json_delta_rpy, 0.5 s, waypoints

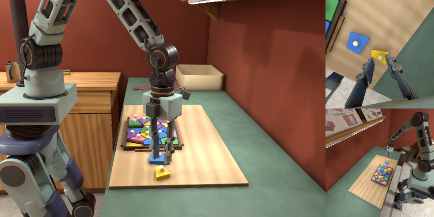R 433 -264 82, 0 0 -100, 74 -67 0, 34. Base. Camera 386 -1007 477, 6 94 -32, 100 -6 2

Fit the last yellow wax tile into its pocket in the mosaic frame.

{"arm": {"position": {"x": 0.6, "y": -2.8, "z": -12.4}, "rotation": {"roll": -0.4, "pitch": 0.1, "yaw": -0.2}}}
